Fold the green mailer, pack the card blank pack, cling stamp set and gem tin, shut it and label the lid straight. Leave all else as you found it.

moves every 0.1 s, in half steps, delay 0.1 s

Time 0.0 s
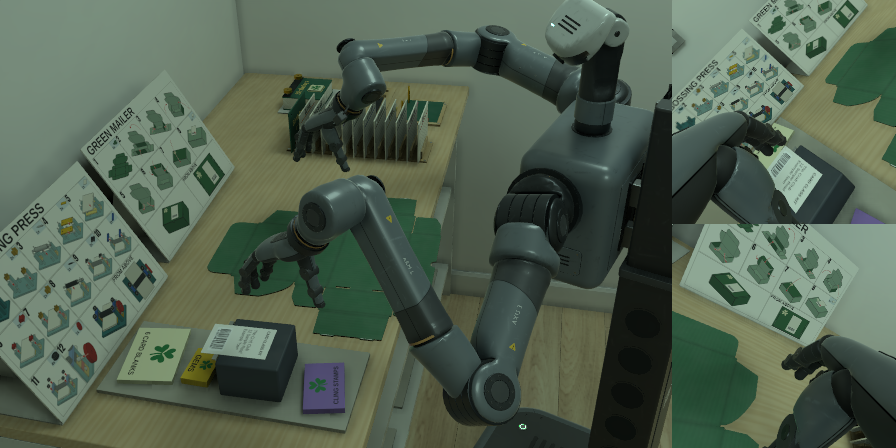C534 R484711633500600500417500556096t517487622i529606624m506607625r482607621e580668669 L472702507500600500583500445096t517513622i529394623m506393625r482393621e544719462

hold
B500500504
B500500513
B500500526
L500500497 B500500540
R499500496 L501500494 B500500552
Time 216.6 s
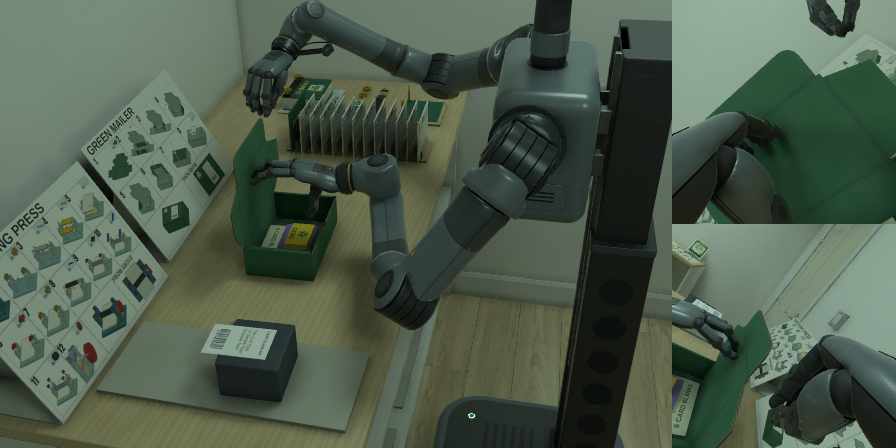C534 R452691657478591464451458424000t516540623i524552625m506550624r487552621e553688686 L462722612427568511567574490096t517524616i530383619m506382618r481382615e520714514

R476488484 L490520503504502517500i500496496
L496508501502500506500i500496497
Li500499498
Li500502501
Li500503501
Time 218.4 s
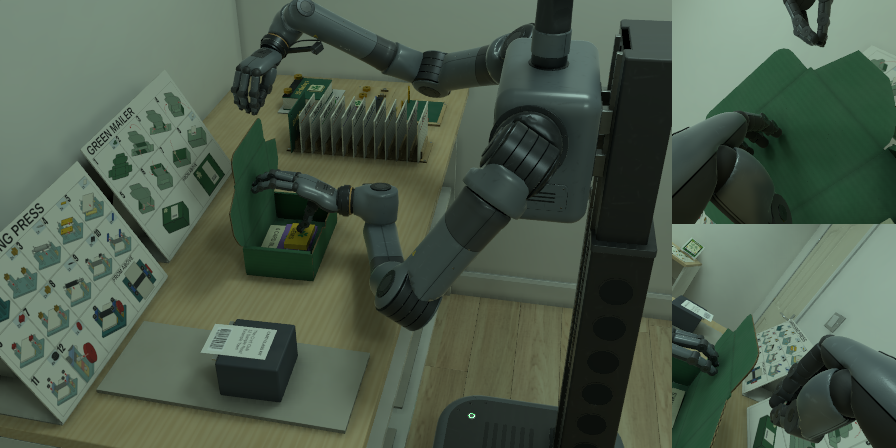C534 R448688654477590464451457424000t516541623i524552625m506550624r487552621e551687685 L460727612420559513558581491096t517522617i530383617m506381618r481382615e521715514

hold
L500500500
hold
R495500478 L500504500
R484500438 L500508500
R475500404 L500514500t501501499
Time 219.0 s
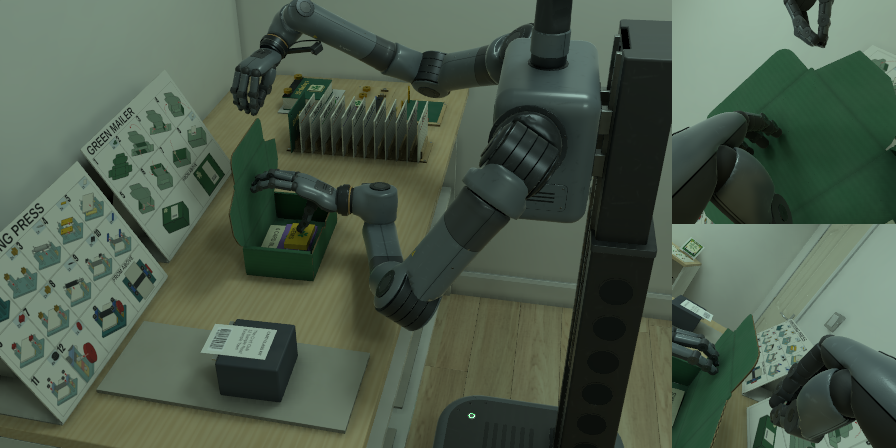C534 R448688653477590464451457424000t516541623i524552625m506550624r487552621e550687684 L460727612420559513558581491096t516524617i530383617m506382618r481382615e521715514

R471500391t500502499 L499518498
R482500403 L496520498t502503498
R507502437 Lt502505498
R529502466 Lt502507497
R539504481500500500500
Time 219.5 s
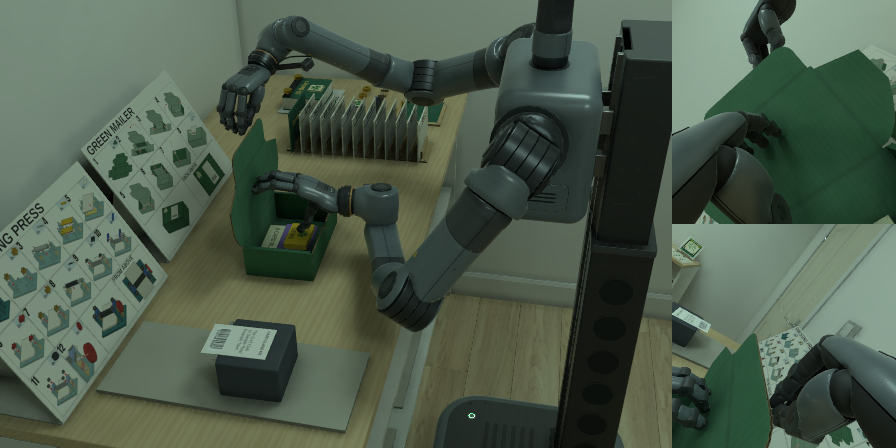C534 R445688628477591465451458424000t516541623i524552625m506550624r487552621e546691678 L461728612421560513559580491096t517520618i530383617m506382618r481382615e521715514

R541504484 Lt502508496m500499500
R544504484 Lt502510495
R544506487501500502500 Lt502511495
R546512490502502506500t503508498i500495498m500498499 Lt502513494
R546522490506506510500t505523491i499486494m500494497 Lt502515492m500497500
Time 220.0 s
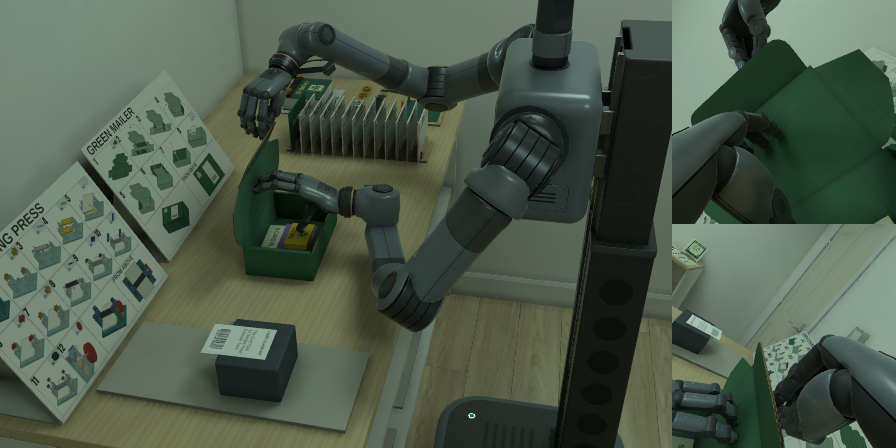C534 R455689624476591465451458424000t515541623i524552625m506550624r487552621e553695681 L461728612420558513557581492096t517518619i530384617m506384618r481382615e521715514

R542536491511510517500t507533483i498478490m500489495r500496500 Lt502516490i500498499m500497499
R528546493515512521500t506527486i498481491m500490495 Lt502517489m500496499
R507550496518514524500t505520490i499484493m500491496 Lt501518489i500497499
R490548501516514526500t504517492i499487494m500493496r500502500 Lt501519488m500495499
R475546505516514526500t505518492i499486494 Lt501520487i500498499
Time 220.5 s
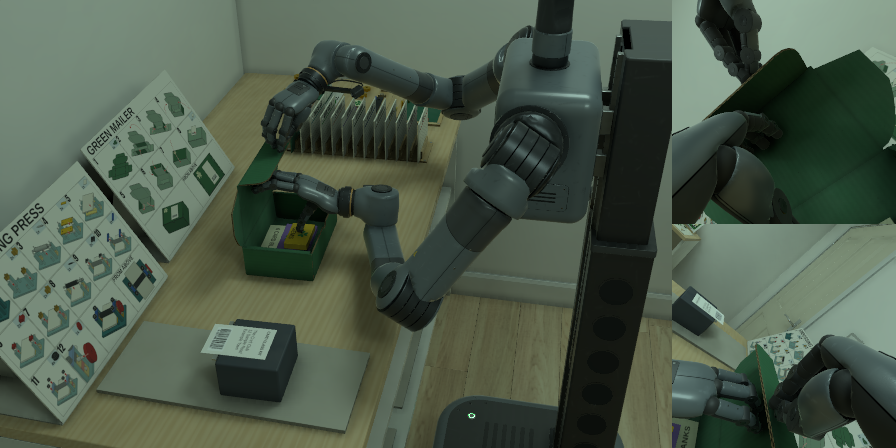C534 R463697622455587480451458424000t515546621i524551625m506551625r487548621e569705683 L460728612420558513558581492096t517523617i530383617m506383618r481382615e521715515

R470538507515512521500t505520491i499485493m500492496 Lt501520486i500501500
R478528505509508511500t505520490 Lt501519486m500499499
Rt505520490i499484492m500491495 Lt501519486
Rt505521489i499483492 Lm500496497
Rt505522489 Lm500494496
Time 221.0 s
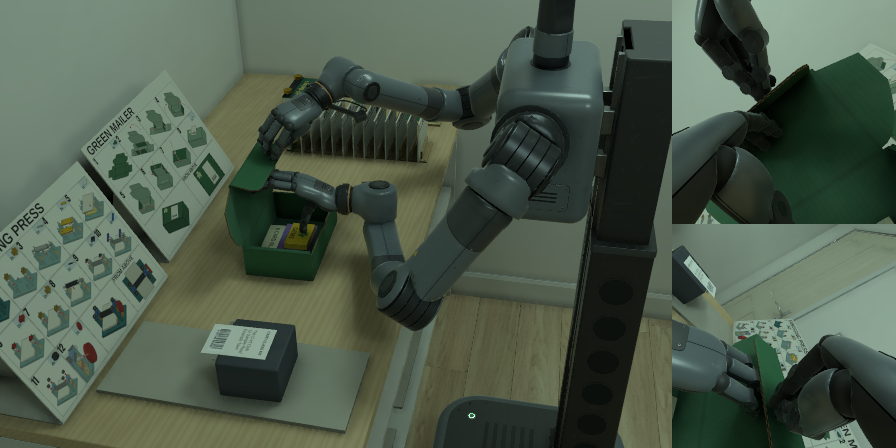C534 R460700623442581490451456424000t515546621i524552625m506552625r487551621e571708681 L460728612422561513561579491096t516529613i530383617m506386620r481382615e521715514

R492516509498496491500t506523488i499482491m500490495
R495500519490490479500t506524487 Lm500492495
R500486528486486470500t506524487i498481491 Lm500492496
R504474533483484467500t506525486i498480490m500489494
R506466529482484469500t506526485 Lt502510492m500501501
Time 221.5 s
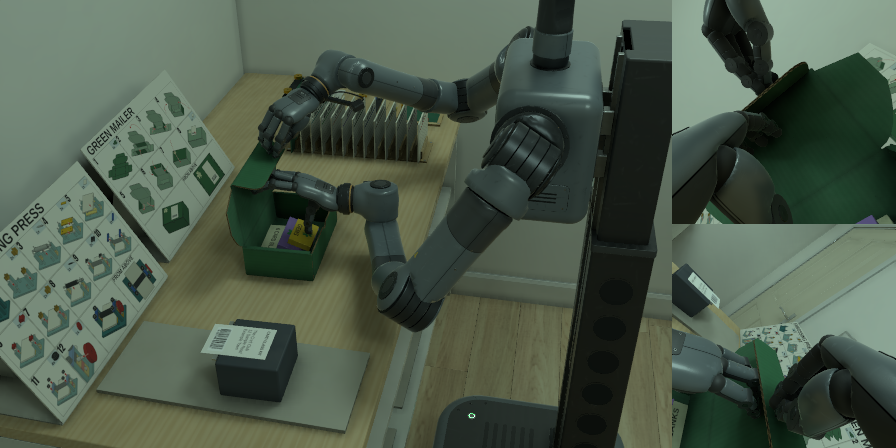C534 R462698625456587479451457424000t515547621i524551625m506552625r487551621e567701686 L461728612422561513561579491096t516535609i530383617m506378616r481382615e521715514

R507464528482484469500i498480490 Lm500503502
R501472541484486474500t507527484i498479489 Lm500504502
R486488574491492486500t507528484m500488494 Lm500503502
R477502600t507528483
R473508611t507528484
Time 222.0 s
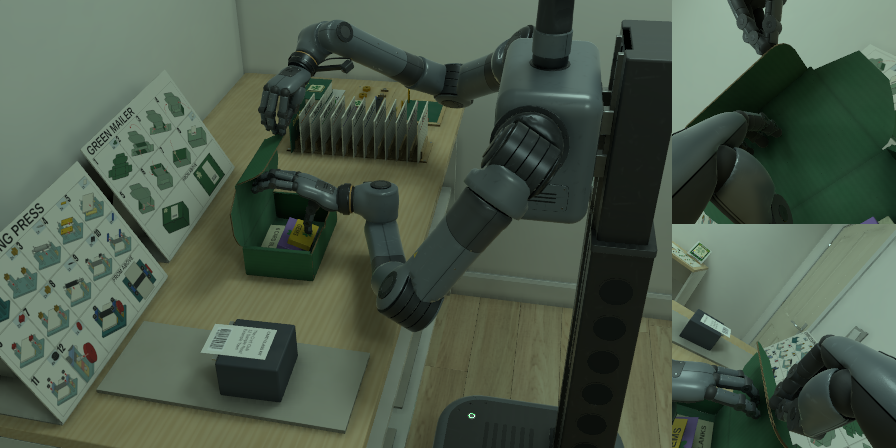C534 R464691635476590465451457424000t515547621i524551624m506552625r487551621e563696688 L461727612422561513560579491096t516535609i530383617m506382618r481382615e521715514

R471520602498500501500t507528483m500488493
R470546582493498504500t507529483i498479489 L493522498
R470574561488498505500t506524486i498481490m500489494
R470594548484496508500t504517491i499487494m500492496
R468598527485496510500t503510495i499491497m500495498
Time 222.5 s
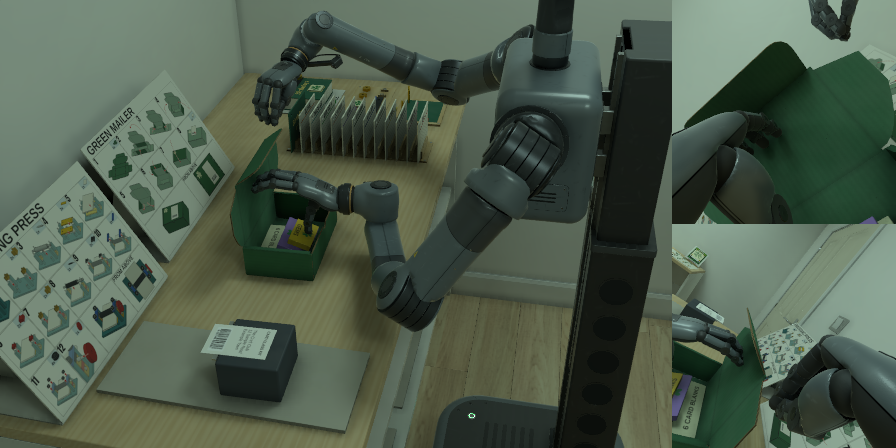C534 R457702660474587458454451426000t515547621i524551624m506552625r487551621e561696686 L461727612422561513560579491096t516535609i530383617m506382618r481382615e521715514

R462586495488498507500t502502498i500496499m500498499
R466566469494500505500t501496500i500499500m500500501
R480546451t501496500i500501500 Lm500499499
R507526452t500498500
R539512462m500500499
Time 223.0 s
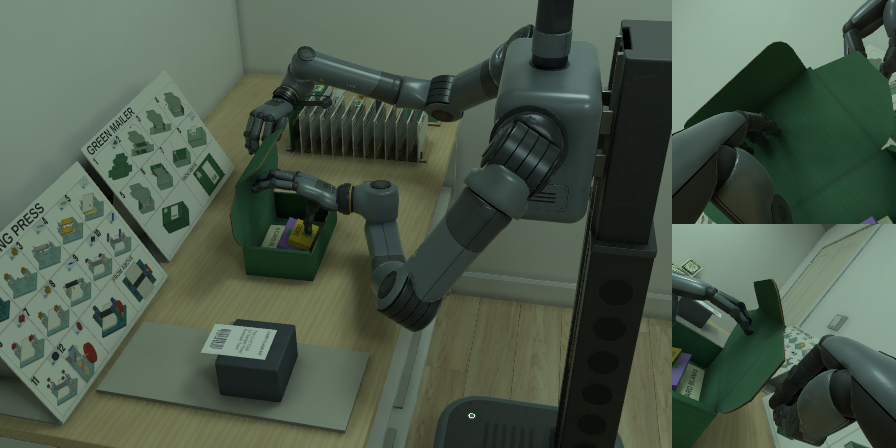C534 R450719656470582451458442430000t515542621i524551625m506552626r487551621e557701679 L461727612422561513560579491096t516535609i530383617m506382618r481382615e521715514

R558504470i500499500m500500499
R560504468e564524514
R553506458
R550510448m500499500
R541512443t501501500 Lm500499500
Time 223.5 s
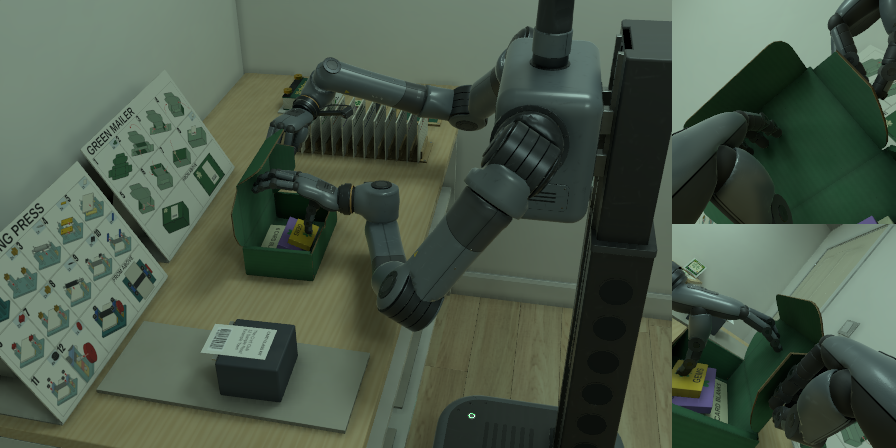C534 R464720646470582452458443430000t515540621i524550625m506552625r487551621e572708681 L461727612421560513560580491096t516535609i530383617m506382618r481382615e521715514

R525510440
R502506443t500502500 Lm500499501
R474502457t500502500
R456500469i500499500m500499500
R451502481i500498499m500499499 Lm500501500
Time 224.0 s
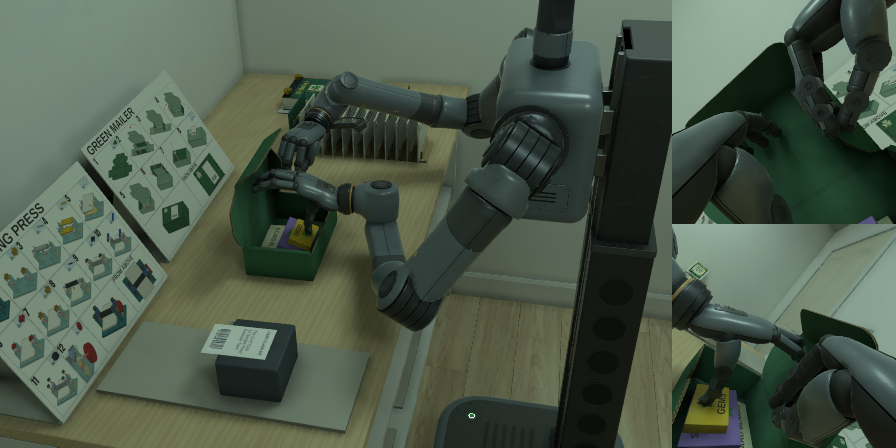C534 R468721632470582451458443430000t515541622i524552625m506552625r487549620e577712679 L461727612422561513560580491096t516535609i530383617m506381618r481382615e521715514

R450506490t501502500
R452510496m500498499
R460510499 Lt502509493
R477508501
hold
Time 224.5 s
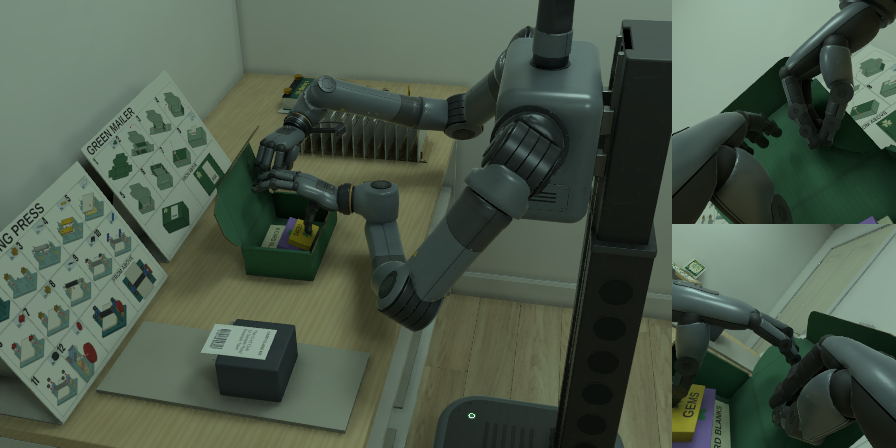C534 R457722629470582451458443430000t515541622i524552625m506551625r487548620e566710675 L461727612422561513560580491096t516535609i530383617m506382618r481382615e521715514

R493506501
hold
hold
hold
hold
hold
hold
hold
Rt501503499i500497499
hold
Rt501503500
Rt501502500
hold
hold
hold
hold
hold
hold
Lt502509493
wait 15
Ri500498499
R498506504
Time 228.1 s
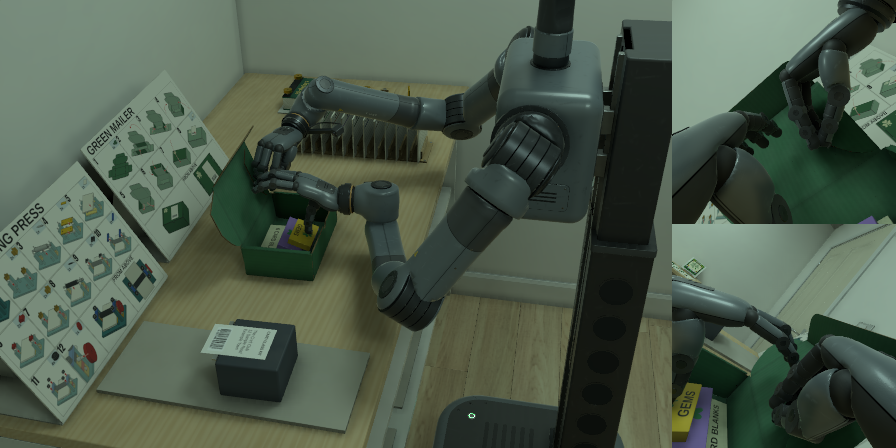C534 R456722628470582451458443430000t515541623i524551625m506551625r487547619e565710675 L461727612422561513560580491096t516535609i530383617m506382618r481382615e521715514

R524506516
R554504530
R567500546500500497500
R563494557505500496500r500501500 Lt501508494
R548490567506500495500
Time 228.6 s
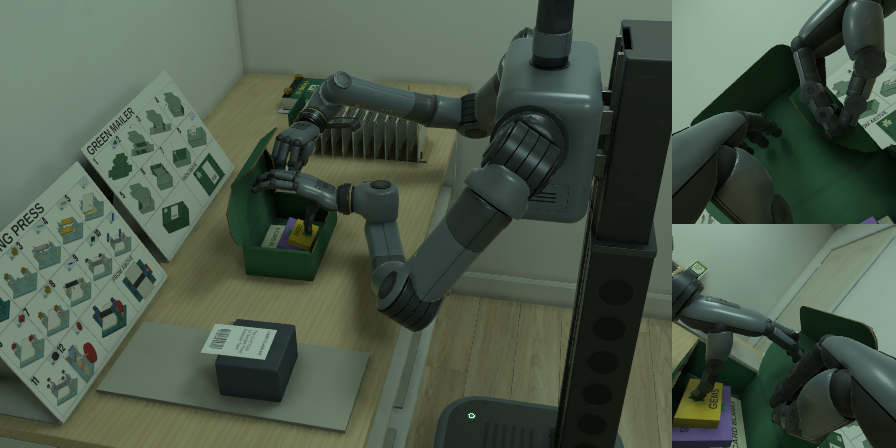C534 R468722635470582452458443429000t515541623i524552625m506551625r487551621e575712679 L461727612422561513560579491096t516535609i530383617m506382618r481382615e521715514

R535488573508500494500
R520492551506498495500
R505500522
hold
hold
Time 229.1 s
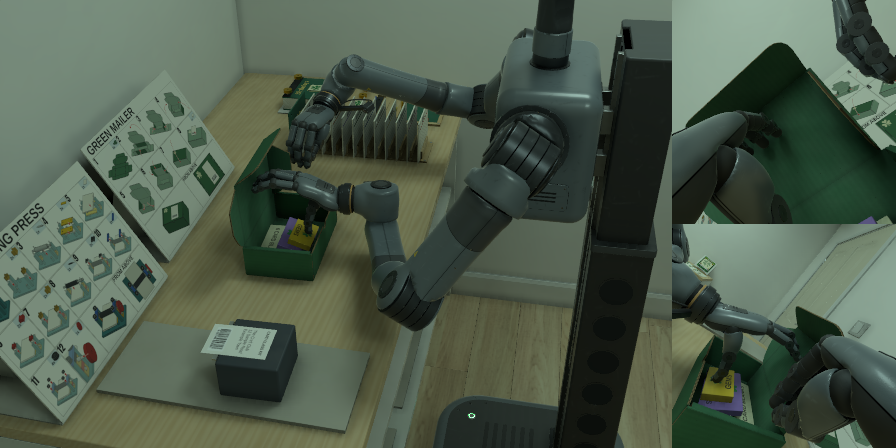C534 R475719647473585456457448426000t515541623i524552625m506551625r487551621e582709684 L461727612422561513560579491096t516535609i530383617m506382618r481382615e521715514

hold
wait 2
R494506502 Lt502508494
hold
R494504502
Ri500497499
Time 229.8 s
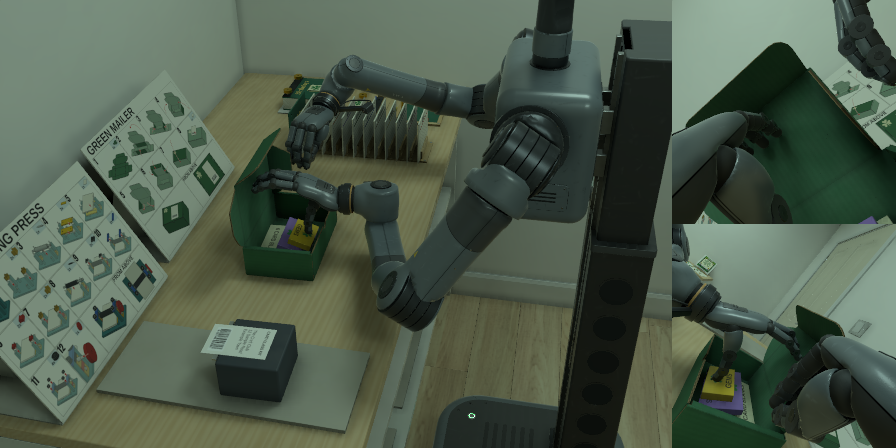C534 R475720647473585456456448426000t515541623i524552625m506551625r487551621e582709684 L461727612422561513560579491096t516535609i530383617m506382618r481382615e521715514

hold
hold
R505498506506504495500 L492502499t502499501i500503502m500504503r500504503
R513494513512508490500 L493484498t501493505i500504503m500505503r501505503
R518492516514510488500 L501466492499500498500t501491506m500506503r501505503
R522488513515510490500e519474526 L515454480497500487500t500492504i499504503m500505503r501505503
